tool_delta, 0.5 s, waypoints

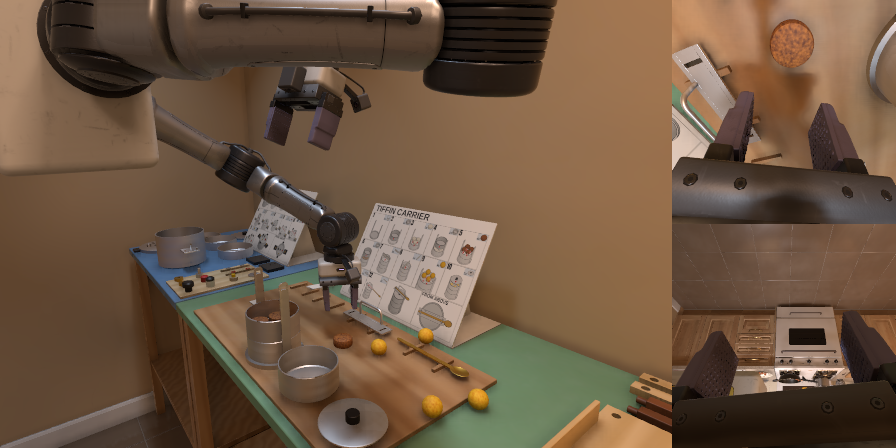R -59 -2 624, -29 93 -20, 71 7 -70, 94. L -1 376 869, 0 100 -5, -100 0 -10, 51. Base. Camera 1331, -1 21 98, 100 3 0

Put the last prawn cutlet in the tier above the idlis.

R500500500 L524500554500500499500 B500500500
